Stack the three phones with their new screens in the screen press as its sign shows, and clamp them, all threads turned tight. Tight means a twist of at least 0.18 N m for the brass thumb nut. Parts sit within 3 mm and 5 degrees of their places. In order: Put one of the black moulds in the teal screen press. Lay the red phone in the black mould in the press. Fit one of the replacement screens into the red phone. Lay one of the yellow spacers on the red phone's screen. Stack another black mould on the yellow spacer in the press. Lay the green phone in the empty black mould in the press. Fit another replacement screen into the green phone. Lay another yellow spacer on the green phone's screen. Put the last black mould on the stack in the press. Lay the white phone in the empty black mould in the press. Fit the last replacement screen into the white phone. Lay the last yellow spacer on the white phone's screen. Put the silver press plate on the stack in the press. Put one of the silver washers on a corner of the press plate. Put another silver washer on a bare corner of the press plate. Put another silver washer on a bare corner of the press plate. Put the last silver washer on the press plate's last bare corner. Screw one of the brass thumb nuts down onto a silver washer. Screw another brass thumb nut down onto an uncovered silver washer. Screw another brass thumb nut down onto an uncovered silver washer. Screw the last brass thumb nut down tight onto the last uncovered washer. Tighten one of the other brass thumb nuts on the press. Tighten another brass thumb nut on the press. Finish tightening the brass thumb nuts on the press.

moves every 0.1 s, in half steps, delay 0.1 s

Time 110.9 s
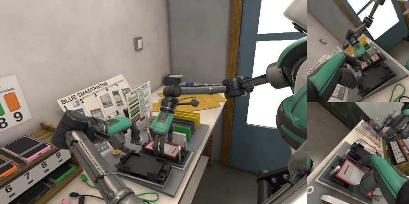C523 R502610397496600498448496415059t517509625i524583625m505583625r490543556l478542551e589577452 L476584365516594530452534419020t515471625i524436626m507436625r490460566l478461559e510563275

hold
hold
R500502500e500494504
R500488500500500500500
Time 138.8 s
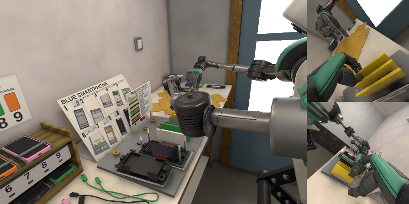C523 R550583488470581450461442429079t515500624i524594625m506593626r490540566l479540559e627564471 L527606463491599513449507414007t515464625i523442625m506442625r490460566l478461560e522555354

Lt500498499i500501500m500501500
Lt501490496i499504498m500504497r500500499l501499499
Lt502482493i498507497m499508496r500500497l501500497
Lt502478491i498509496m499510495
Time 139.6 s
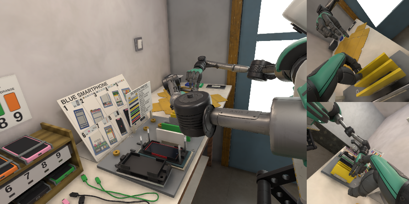C523 R550583488470581450461442429079t515500624i524594625m506593626r490540566l479540559e627564471 L527604463491599514449507414001t515460624i523444625m506445625r490460562l479461555e522555354

L502406499r500500497l500500498e493440500
L491406482507500496500e472446473
L475428452518502491500i498509496r500499498l500499498e443476429
R498500492 L459462425526500484500
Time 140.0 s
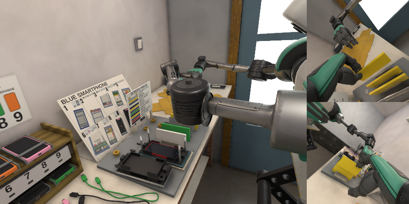C523 R550583488470581450461442429079t515500624i524594625m506593626r490540566l479540559e627564471 L526587461493598517449511414001t515460624i523444625m506445625r491460559l479461553e519545352

R489498481498498501500 L450484411531500481500
R478496460 L447498406532500480500r499499499l500499499
R466496436495500503500 L447502406534500479500
R459496417493502504500e526510496 L448502407534500479500
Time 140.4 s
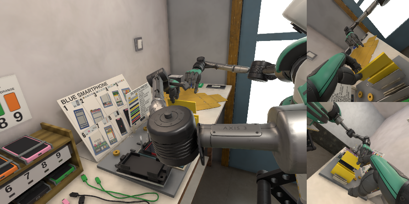C523 R547582482470581449462441429079t515500624i524594625m506593626r490540566l479540559e628565471 L516583444504592538452535419001t515460624i523444625m506445625r490459557l479459552e506553328

R454496406493500504500e518510496 L448502407534502479500r500499499l500499499
R449496402493500504500e509514495 L448502407534502479500
R448496400491500505500e503518493 L446506409532500480500
R447494401491500505500 L451506415531500481500i499509497r500498499
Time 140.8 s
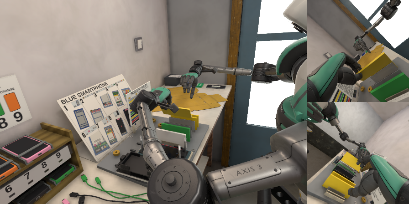C523 R537582463468577445463437432079t515500624i524594625m506593626r490540566l479540559e631567470 L506583426516579559459560431001t515460624i523444625m506445625r490458556l478458551e506568305

R448496400491500505500 L457504426527500483500
R448496400493502504500 L469506446520500487500
R449496402493502504500e476522491 L480504468512500493500
R448496403491500505500e469522488 L492502486507502496500
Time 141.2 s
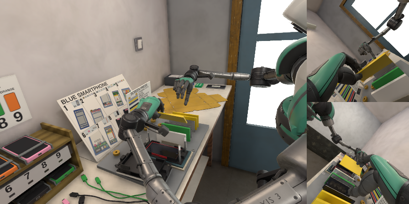C523 R526581442466574441465432435079t515500624i524594625m506593626r490540566l479540559e628572468 L499583413523566571466574442000t515460624i524445625m506445625r490457555l478458550e511579293

R448496403491500505500e463524485 L497502495
R455496415493500504500e466522486
R467496434495502503500
R477496455
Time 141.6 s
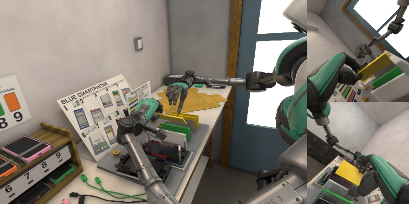C523 R517580424465570438467428439079t515500624i524594625m506593626r490540566l479540559e621576466 L498583412524564572466576444000t515460624i524445625m506445625r490457555l478458550e513580292

R486498473
R493498485498500501500
hold
R500500500
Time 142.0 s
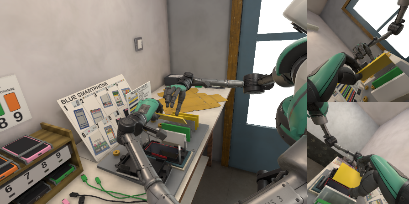C523 R514580419464568437467427440079t515500624i524594625m506593626r490540566l479540559e618578464 L498583412524565572466576444000t515460624i524445625m506445625r490457555l478458550e513580292

hold
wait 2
R495510491500500504500
R490522483500500507500
R489526478
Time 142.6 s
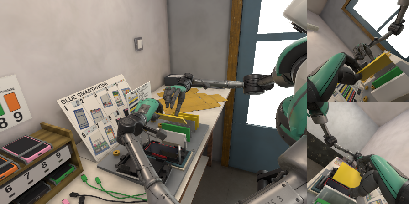C523 R513581418462568437468426440079t515500624i524594625m506593626r490540566l479540559e618579464 L498583412524565572466576444000t515460624i524445625m506445625r490457555l478458550e513580292

R490522480499500503500
R491518482
R492514486
R496506493
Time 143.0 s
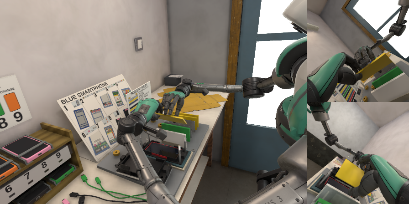C523 R511586414461567436470426440079t515500624i524594625m506593626r490540566l479540559e617582462 L498583412524565572466576444000t515460624i524445625m506445625r490457555l478458550e513580292

R499502498
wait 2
Rt500507500i500494500m500495500
hold
Rt500507500i500494500m500495500
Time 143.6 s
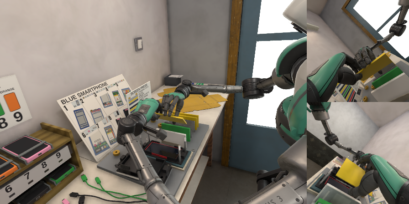C523 R511586413461567436470426440077t515501624i524593625m506593626r490540566l479540559e616583461 L498583412524565572466576444000t515460624i524445625m506445625r490457555l478458550e513580292

Rt500506500i500494500m500495500
Rt500506500i500494500m500495500
Rt500501500i500499500m500495500
Rt500505500i500498500m500498499
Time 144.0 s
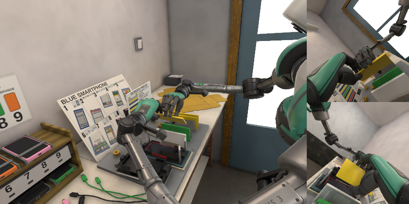C523 R511586413461567436470426440063t515508624i524586625m506586626r490540566l479540559e616583461 L498583412524565572466576444001t515460624i524445625m506445625r490457555l478458550e513580292

Rt501515500i499493500m500495499r500501498l500500498
Rt501524498i499489500m500491498r500500497
Rt501525497i499488499m500489498l501500497
Ri499486499m500488498r500500497
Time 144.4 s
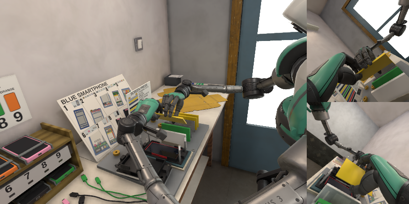C523 R511586413461567436470426440061t515510624i524586625m506586625r490540564l478540558e616583461 L498583412524565572466576444001t515460624i524445625m506445625r490457555l478458550e513580292

Rr500500497l501501498
Rr500500497l500500498
Rr500500497l500500498
hold
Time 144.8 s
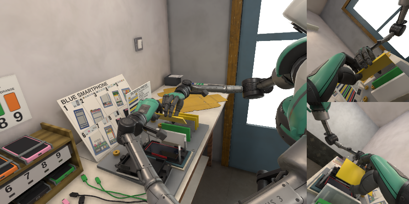C523 R511586413461567436470426440060t515510624i524585625m506586625r490540561l479540555e616583461 L498583412524565572466576444001t515460624i524445625m506445625r490457555l478458550e513580292

Rt503533493i499482498m499484497r500501497l500501498 Lt501490497i499505499m500505498
Rt503535492m499483497l500501498 Lt499500500i500501500m500501500
Rt503536492i498481498l500501498 Lt500501500i500499500m500499500
Rr499501499 Lt500501500i500498500m500498500
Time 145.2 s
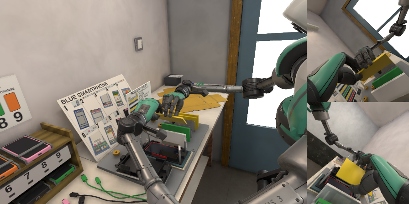C523 R511586413461567436470426440060t516510624i524585625m506585625r490541558l478541552e616583461 L498583412524565572466576444003t515462625i524444626m506444626r490457555l478458550e513580292

Lt500501499i500497499m500498499
Lt500502500i500497500m500497500
Rt502535492i499481498m500483497r500501499l500501499 Lt500507500i500494500m500494500r500502504l500501503
Lt500506500i500496500m500495500
Lm500497500r500502507l501502506
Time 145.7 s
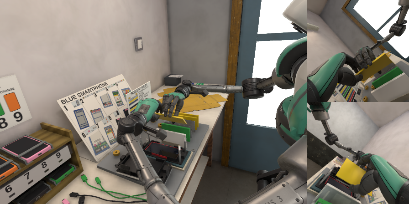C523 R511586413461567436470426440060t516510624i523585625m506585625r490542557l478541551e616583461 L498583412524565572466576444010t515465625i524440625m506440625r490457556l478458551e513580292

Lr500500504l500501503
L497490488r500500504
L487476468498500501500r500500502l500500502
R498500497503500498500 L476474442496500500500r500500502
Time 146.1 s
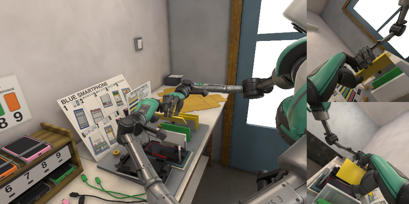C523 R510586414461567436470426440060t515510624i524585625m506585625r490542556l478542551e616583461 L498583411524565572466576444017t515469624i524438625m506437625r490459563l478460556e513580291

R498500492507500496500 L462486418491502501500r500500502
R492502484515500491500 L452500403488504503500l501500502e501470448
R488506477524500485500 L447508399483504503500r500501501e500466451
R485506472532500483500 L447510399483504503500r500501501e501466455
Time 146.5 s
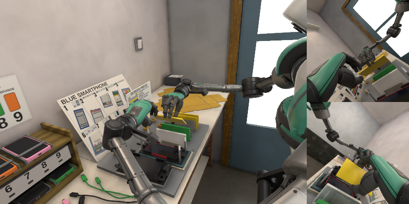C523 R510587412464571440467430437060t515510624i524585625m506585625r490542556l478542551e615581462 L491580396524569568465572440017t515469624i524437625m506437625r490459565l478460558e513575282

R484508470535500481500 L448514400483504503500l500501501e501472464
R483506468536502478500 L447512401483506503500e501472471
R483506468536502478500 L446512400483506503500
R483508468534502479500 L447512399483504503500
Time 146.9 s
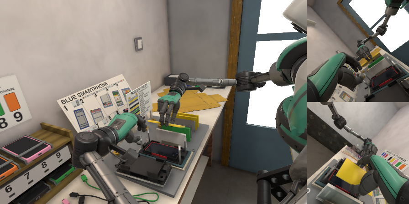C523 R507590407475588459459452423060t515510624i524585625m506585625r490542556l478542551e606573464 L480583375524577559461564433017t515469624i524437625m506437625r490460566l479461560e513569274

R483510468534500479500e440454490 L447514399480504503500
R482512467534500479500 L453512407483504503500
R483514468535500481500 L458508420485504502500
R488534472529500482500 L469508442489502502500
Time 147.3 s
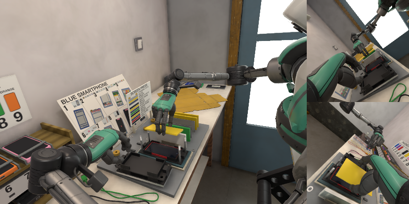C523 R504592401489598482453479414060t515510624i524585625m506585625r490542556l478542551e594564462 L469585355524584549458555428017t515469624i524437625m506437625r490460566l479461560e513565271

R491562482520502487500t501535492r500501500 L481504465492502502500
R496576490510500494500 L492504484
R500566496504500500500
R500540500
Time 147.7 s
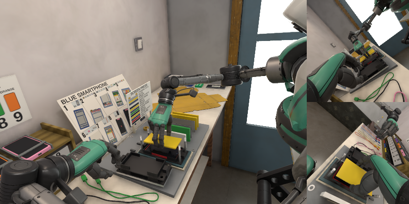C523 R502604397499600497451497413060t515511624i524585625m506586625r490543556l478542551e586564457 L465587345524586544456550425017t515469624i524437625m506437625r490460566l479461560e513563271

hold
R500502500500500500500 L500498500
hold
hold
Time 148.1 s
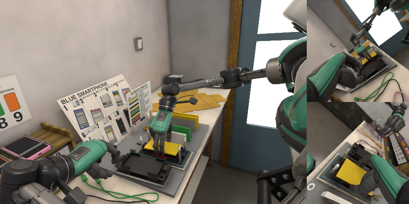C523 R502609397498600498451497413060t514511624i524585625m506586625r490543556l478542551e587566457 L465587345523587544456550425017t515469624i524437625m506437625r490460566l479461560e513563271

R500504500501502502500
R497510499
R497514499501502502500
R497514499
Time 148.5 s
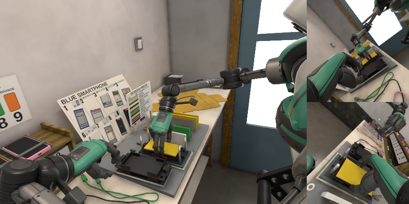C523 R501610397498600498450498413060t514511624i524585625m506586625r490543556l478542551e587566456 L465587345523587544456550425017t515469624i524437625m506437625r490460566l479461560e512563271

Re502498503
hold
hold
hold
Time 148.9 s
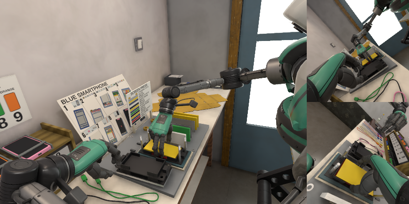C523 R501612397497600499450497414060t514510624i524585625m506585625r490543556l478542551e587566457 L465587345523587544456550425017t515469624i524437625m506437625r490460566l479461560e512564271

R500496500
R500488500
R500482500
R500482500t504535492
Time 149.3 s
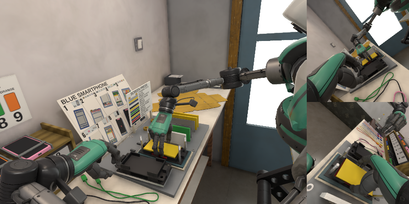C523 R501610397497600499450498413060t514510624i524585625m506586625r490543556l478542551e587566457 L465587345523587544456550425017t515469624i524437625m506437625r490460566l479461560e512564271

R502488499
R502494499
hold
hold
R500504500
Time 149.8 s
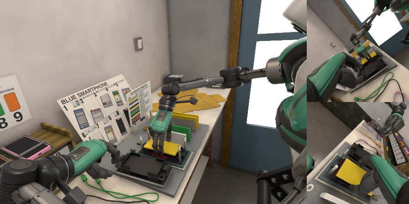C523 R501608397498600499450498413060t515510624i524585625m506585625r490543556l478542551e587565457 L465587345523587544456550425017t515469624i524437625m506437625r490460566l479461560e512563271

R503508501499498503500
R504512500
R503512501
R502512499
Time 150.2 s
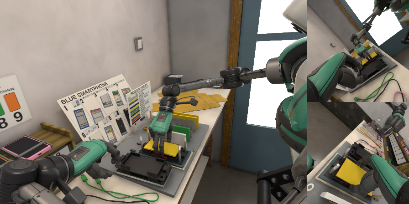C523 R501610397496600498451497413060t515510624i524585625m506585625r490543556l478542551e587566457 L465587345523587544456550425017t515469624i524437625m506437625r490460566l479461560e512563271

R500510500
hold
R500502500
hold
